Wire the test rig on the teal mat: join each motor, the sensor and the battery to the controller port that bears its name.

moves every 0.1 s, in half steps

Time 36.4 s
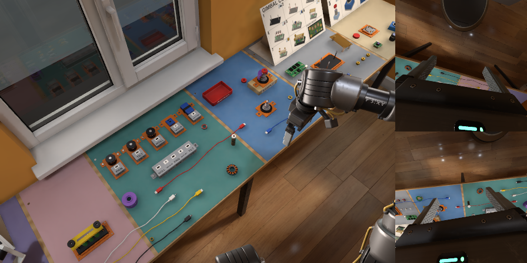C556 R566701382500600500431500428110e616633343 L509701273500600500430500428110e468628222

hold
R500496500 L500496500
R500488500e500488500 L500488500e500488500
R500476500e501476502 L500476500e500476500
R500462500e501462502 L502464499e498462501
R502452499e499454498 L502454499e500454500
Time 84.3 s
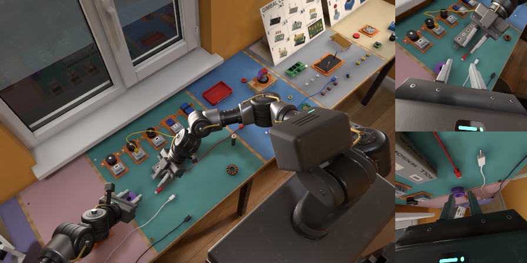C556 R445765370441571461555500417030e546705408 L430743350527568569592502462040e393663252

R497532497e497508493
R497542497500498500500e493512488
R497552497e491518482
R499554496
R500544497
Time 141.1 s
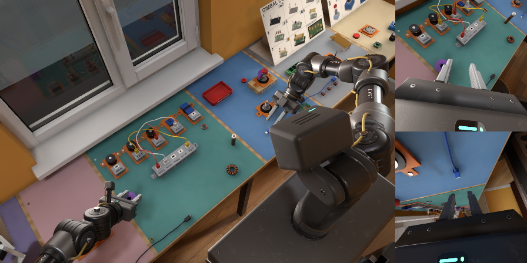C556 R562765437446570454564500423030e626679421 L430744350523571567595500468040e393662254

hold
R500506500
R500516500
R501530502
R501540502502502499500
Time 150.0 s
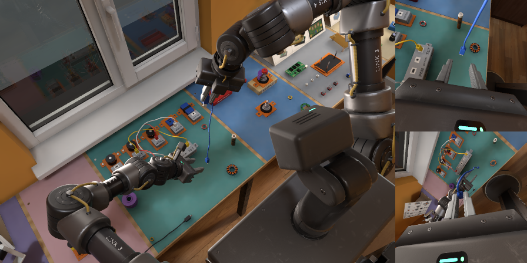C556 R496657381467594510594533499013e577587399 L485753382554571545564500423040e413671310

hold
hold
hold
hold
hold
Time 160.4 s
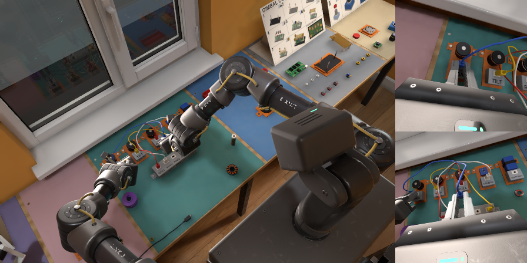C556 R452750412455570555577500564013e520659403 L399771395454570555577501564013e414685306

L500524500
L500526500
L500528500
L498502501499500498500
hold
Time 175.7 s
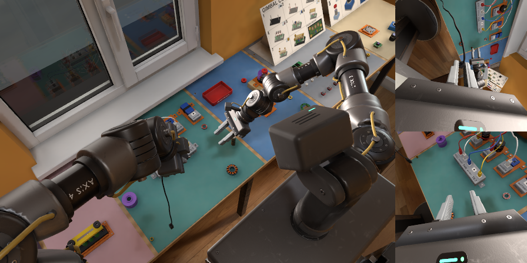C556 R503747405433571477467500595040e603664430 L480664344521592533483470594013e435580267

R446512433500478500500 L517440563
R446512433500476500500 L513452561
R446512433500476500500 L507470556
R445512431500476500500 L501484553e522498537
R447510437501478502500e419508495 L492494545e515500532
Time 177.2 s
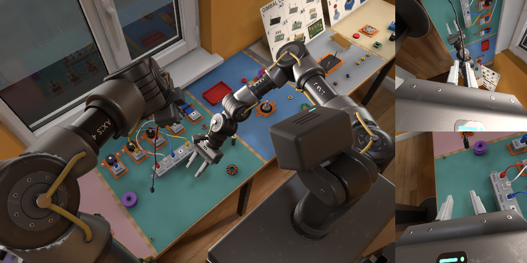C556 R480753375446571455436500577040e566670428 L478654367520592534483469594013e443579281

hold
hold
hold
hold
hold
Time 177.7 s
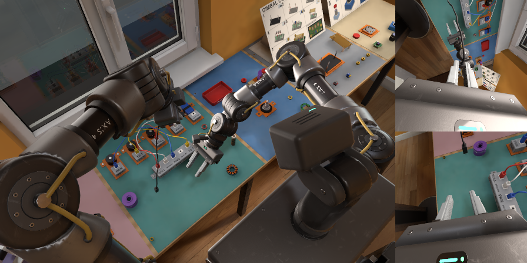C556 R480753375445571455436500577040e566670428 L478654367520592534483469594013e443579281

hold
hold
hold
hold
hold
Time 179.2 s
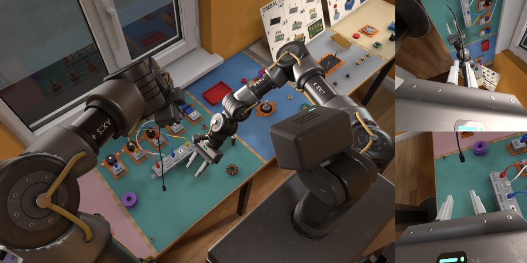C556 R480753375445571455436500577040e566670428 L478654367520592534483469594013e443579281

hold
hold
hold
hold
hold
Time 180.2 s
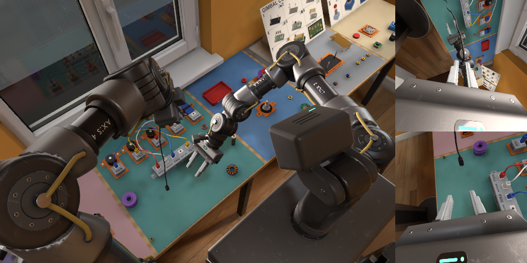C556 R480753375445571455436500577040e566670428 L477654367520592534483469594013e443579281

hold
hold
hold
hold
hold
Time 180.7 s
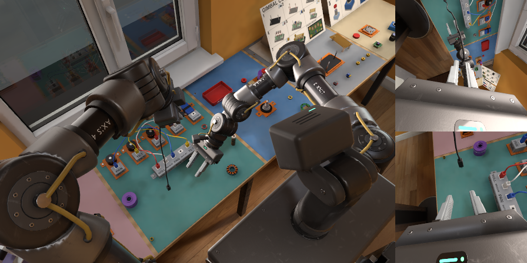C556 R480753375445571455436500577040e566670428 L477654367520592534483469594013e443579281

hold
hold
hold
hold
hold
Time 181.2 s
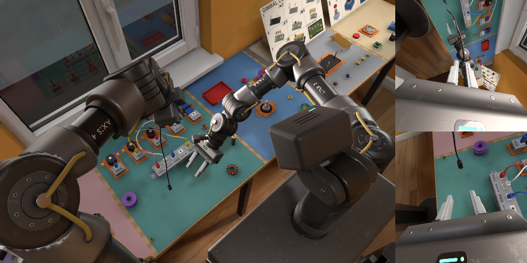C556 R480753375445571455436500577040e566670428 L478654367520592534483469594013e443579281

hold
hold
hold
hold
hold
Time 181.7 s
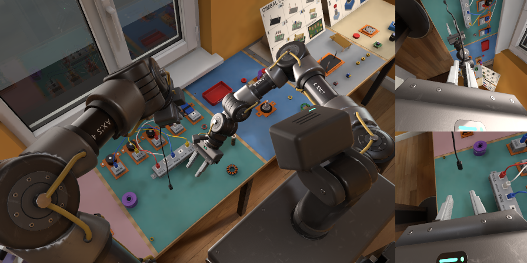C556 R480753375445571455436500577040e566670428 L478654367520592534483469594013e443579281

hold
hold
hold
hold
hold
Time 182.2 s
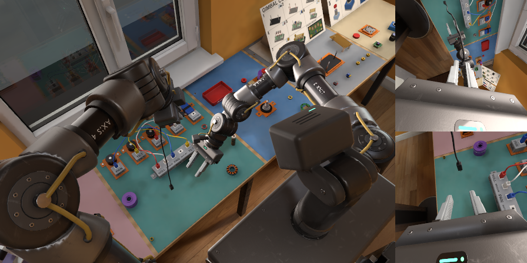C556 R480753375445571455436500577040e566670428 L478654367520592534483469594013e443579281

hold
hold
hold
hold
R492502493500502500500
R482506487503504500500
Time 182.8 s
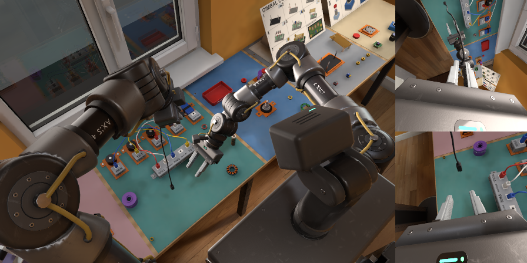C556 R479753375445571455437500577040e566671428 L478654367520592534483469594013e443579281

R463510476503508500500
R448512464503510500488
R437514456502510499500
R435514455502510499500
R443510461
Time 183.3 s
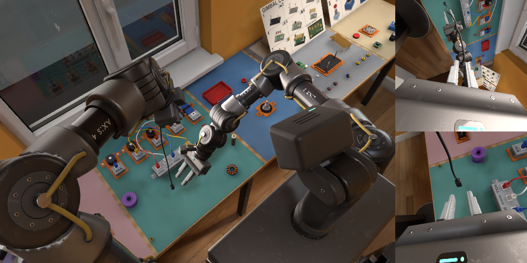C556 R468756368443572460442499581028e553675423 L478654367520592534483469594013e443579281

R458506470501506502500e454508478
R472500481
R484498490
hold
R497500500
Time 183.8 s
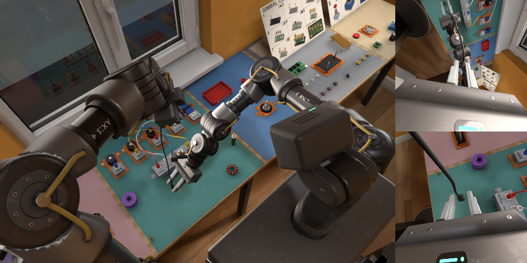C556 R460757362441572462445498583028e546677420 L478654367520592534483469594013e442579281

hold
R500500500500500500472
hold
hold
hold
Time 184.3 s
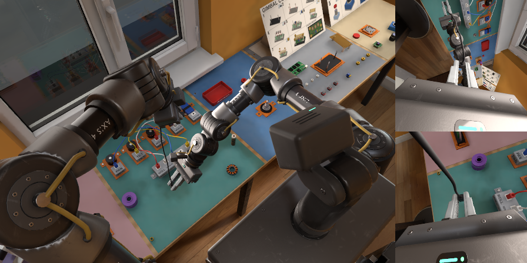C556 R460757362441572462445498583013e546677420 L477654367520592534483469594013e442579281

hold
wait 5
R502496509500504500500 L500506503500502503500
R505494522500508500500 L499518508501506507500
R508488542500516500500 L497536518501512514500
R509482559500524500500 L494550525502516522500
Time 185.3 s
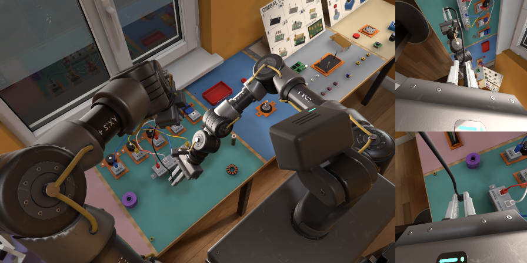C556 R461755367439572467451498587013e549676421 L477659369516593533491468594013e444579284

R512476575500532500500 L492562532503518529500
R515474586498536501500 L490570536503522533500e550504560
R517474591498538501500 L490576536505522535500e554508564
R517472594500540500500 L492576537505524535500e553514566
R515472593500540500500 L492574537503524533500e550520565
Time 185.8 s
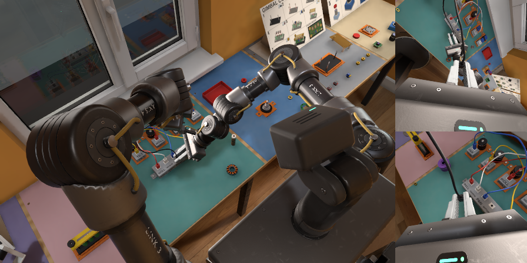C556 R464749389431571488481499598013e560672426 L475676379496594534518467593013e455581299

R515472593500540500500 L489574537503524533500e538530570
R518472593500540500500 L487574538503522533500e529540571
R518472593500538500500 L489574540505522532500e519550572
R518474593500540500500 L485578543505524532500e506566575
R518476593500540500500 L481582543505524532500e490584577
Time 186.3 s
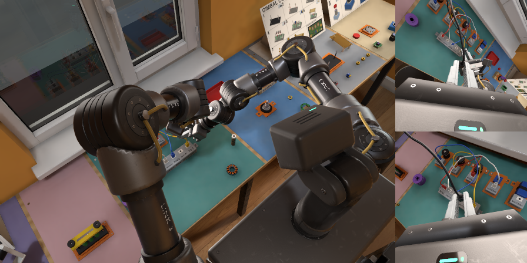C556 R469742413430571511515499599013e569666429 L471695389478589540545473585013e462593317

R517484591500540500500 L475588548503522533500e481602579
R519496590502538499500 L470594552505522532500e477614577
R519506590502540499500 L467598558505522532500e475626571
R520516589500540500500 L465598559505522532500e475632561
R519524587500540500500 L465598556504520530500e479638550
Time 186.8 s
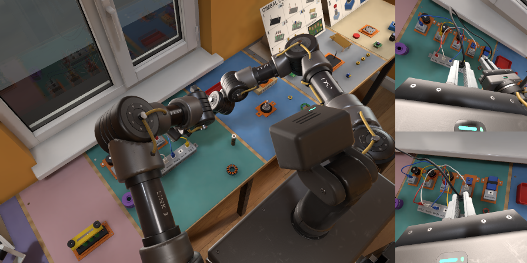C556 R473742433437571531544499590013e572665430 L465716401465581547564485575013e456621335

R519524587501538502500 L465598556504520530500e480640539
R520524586501538502500 L467602552504518527500e480640526
R521524583500538500500 L469600545505516522500e481634518
R517534576500534500500 L475596536504512517500e482626507
R511546565500528500500 L479584525503506510500e483608498
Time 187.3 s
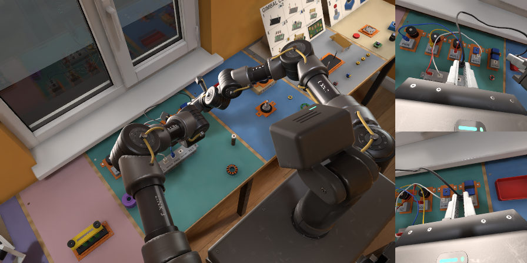C556 R478749454450571549570500571013e569670429 L457741413456572554576498564013e452654341

R505560547500520500500 L486562514e485578494
R501566533502512499500 L492540506501500502500e488550494
R499566518 L496520501e495524497
R498556507
R498540501
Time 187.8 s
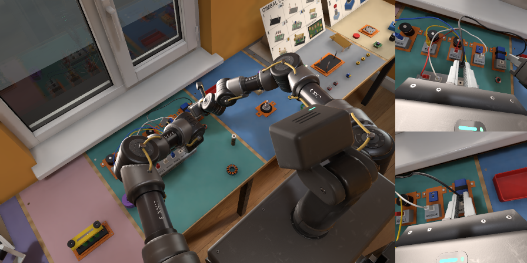C556 R478764462455571554577499564013e564680426 L455750415455570555577500564013e450666340

R499524498
R500508500 L500500500
hold
hold
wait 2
R500502500
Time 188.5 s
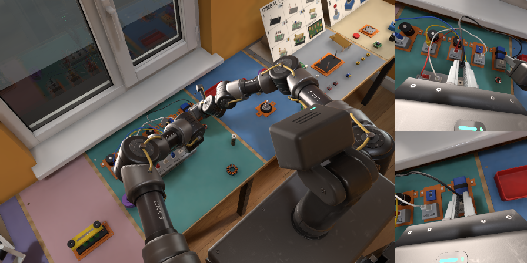C556 R478767462455571554577499564013e563682425 L456750415455570555577500564013e450666340

R502506499
R500510497
R500510497
R500510497
R502510499
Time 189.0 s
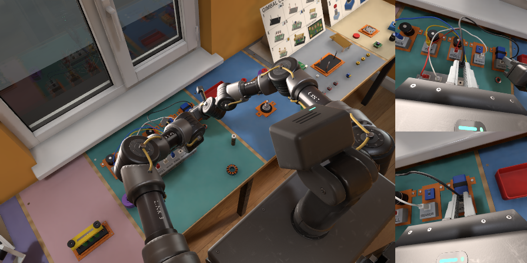C556 R478770462455571554577499564013e563683425 L456750415455571555577500564013e450666340

R502512499
R500512500
R499512498
R502514499
R502518499
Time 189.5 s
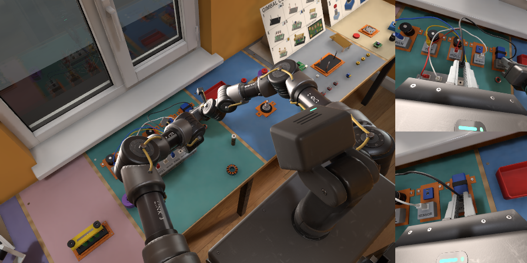C556 R478772462455570555577499564013e562685424 L456750415455570555577499564013e450666340

R502522499
R502524499497500500500
R502526499
R500530500
R498502501500500500500
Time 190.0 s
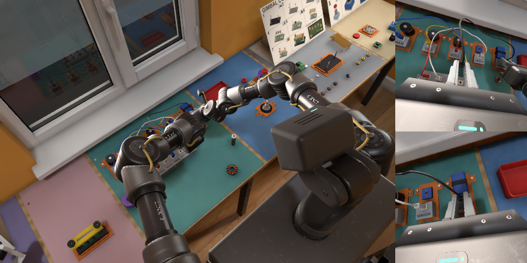C556 R478773462454570555577500564013e562686423 L456750415455570555577499564013e451666340

R500504500499500498500
hold
hold
hold
hold
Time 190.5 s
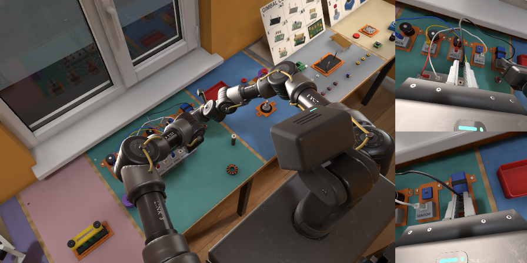C556 R478773462455570555577500564013e562686423 L456750415455570555577499564013e450666340

R502500499499500498500
R500498497
hold
hold
R500498497500500500510
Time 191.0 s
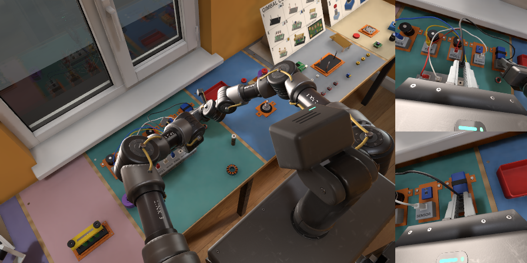C556 R478773462455570555577500564013e562686424 L455750415455571555577500564013e450666340

R500498497500500500509
hold
R500498500
R501496502
R505490496
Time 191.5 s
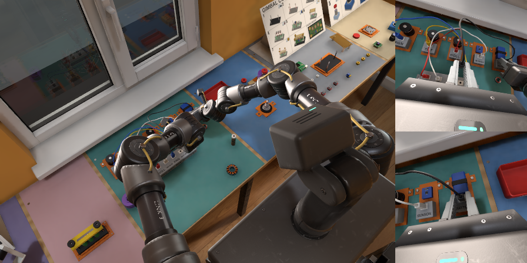C556 R478773462455570555577500564022e562686424 L455750415455570555577500564013e450666340

R510482490
R519464482500498500500
R530450476
R541432477500494500500
R551422480499492498500
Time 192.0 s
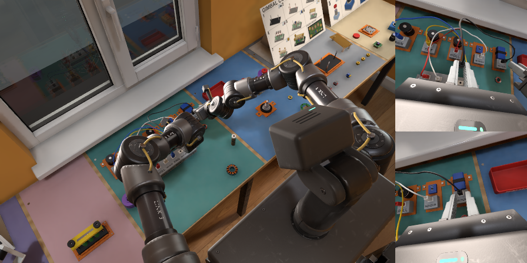C556 R485761457454570554575499566022e571679428 L455750415455571555577499564013e450666340

R561416490499488498500
R566414493498486501540
R570422488498486501540e597438512 L503500497
R571428479500484500540e595446503 L509500495
R570442462499480498533e594460496 L524506491e506516501
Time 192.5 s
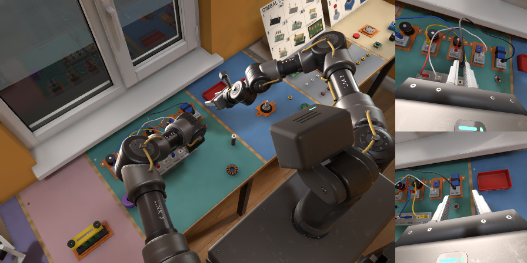C556 R501742453448571548567500574059e593665431 L457750415455570555577500564013e451666340

R573454447499478498500e601472488 L537514486e506530501
R573466431500476500500e601482483 L545532482e518546501
R575474421500476500500 L540548483
R576478416500476500500 L527562489e515556496
R573480418498476501500 L512558496e508556491
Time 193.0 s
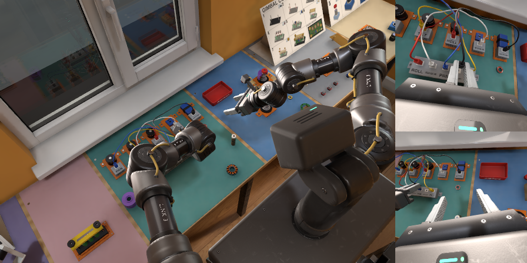C556 R520734436439571536551500586070e618661427 L465761412455571555577500564013e455676340

R567482423497478500500 L503546497
R555484435499482498500 L500526497
R541488452500486500500 L499512498
R526494469500490500500
R512498486
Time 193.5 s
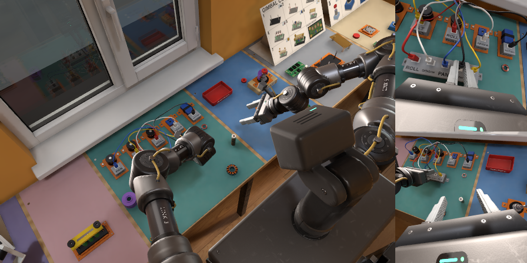C556 R531731424435571529541500591070e635661419 L465766411455570555577500564013e455682339

R503500495 L500500500
hold
hold
hold
L500502500
L500506500
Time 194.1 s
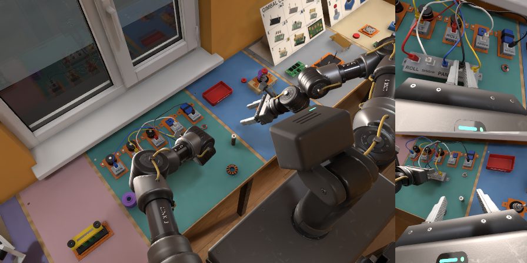C556 R531731423435571528540500592070e635661419 L465766411455570555577499564013e455682339

L500510500
L502512499
L502512499e497518493
L502512499e495522491
L499512498e494518492
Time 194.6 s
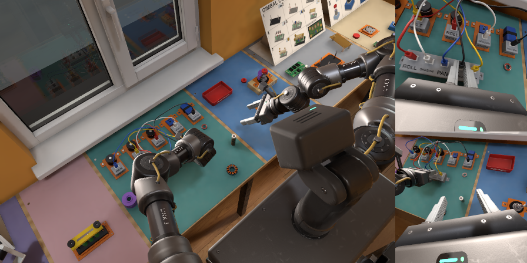C556 R531731423435571528540500592070e635661419 L466768411455571555577500564013e455685338

L500512500
L500514500
L500516500
L500518500
L500520500
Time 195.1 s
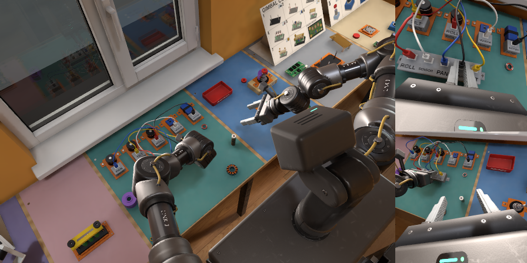C556 R531731423435571528540500592070e635661419 L466770411454569555577500564013e456687338

L500524500
L500524500
L500524500
L500530500
L498504504499500498500
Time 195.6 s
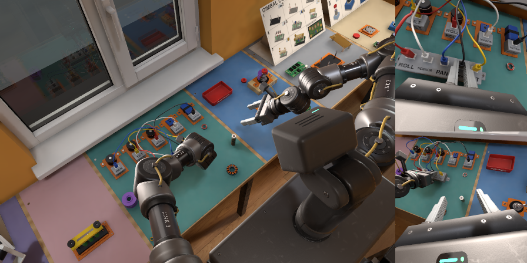C556 R532731422435571528540500592070e635661419 L466771411453568556577499564013e456688338

L498504501
hold
hold
hold
hold
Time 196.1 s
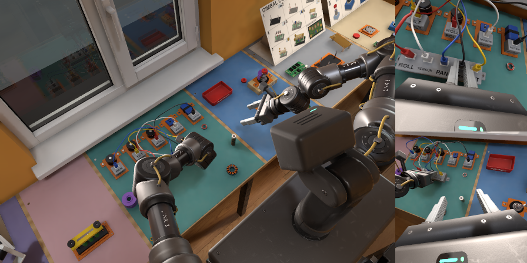C556 R531731423435571528540500592070e635661419 L466771411454569556577499564013e456688338

L500502500497502497500
L500498500
hold
hold
L500498500500500500510
L500498500500500500509
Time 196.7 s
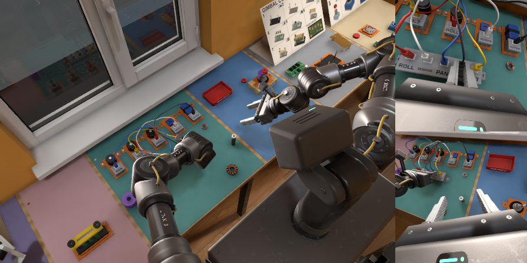C556 R531731423435571528540500592070e635661419 L466771411455570555577499563013e455687338

hold
hold
L502500499
L505492493
L510480487
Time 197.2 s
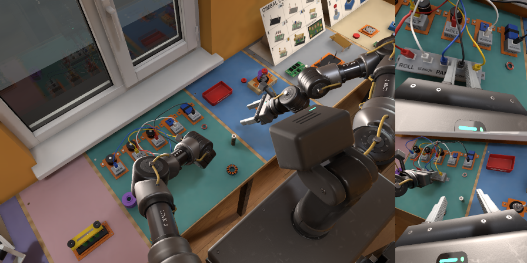C556 R531731423435571528540500592070e635661419 L466771411455570555577499563022e455687338

L517460473
L523444461500504500540
L524430447498508501540
L518422437498512501540e470458498
L502426429500514500540e468426502
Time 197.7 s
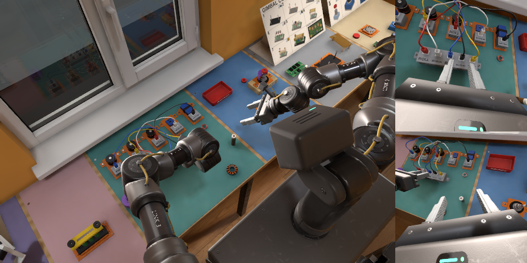C556 R531731423435571528540500592070e635661419 L471759402458571557580499560035e449682337

L481438423500514500528e460404501
L458454416498516501500e453392492
L441464411498516501500e445394480
L429470408498516501500e433406464
L426472408497516500500
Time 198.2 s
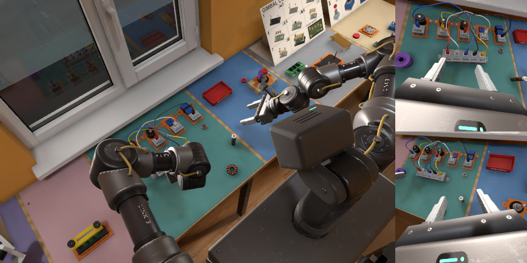C556 R531731423435571528540500592070e635661419 L462745380467570563588499547070e436658333

L425472406497516500500e383470409
L426474408497516500500
L426474408497516500500
L427472410499516498500
L429474408500516500500
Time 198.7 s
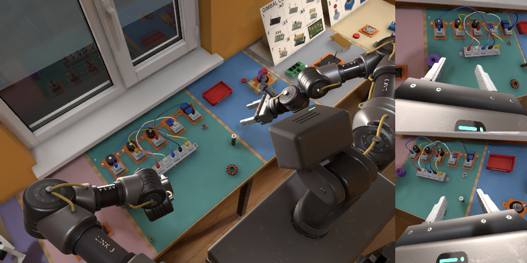C556 R531731423435571528540500592070e635661419 L444738358475571566594500535070e405655301

L427472410500518500500
L434472417500516500500
L442474428502514499500
L460482447503510500500
L474490467502508499500
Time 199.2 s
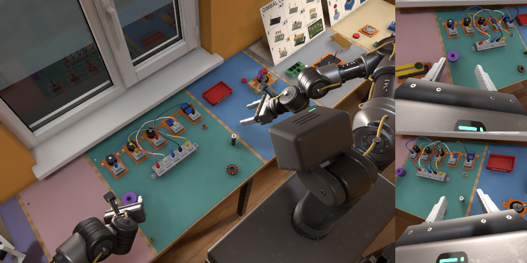C556 R531731423435571528540500592070e635661419 L428732338483571568597500524070e393663249

L489494486500504500500
L495498497
hold
hold
hold
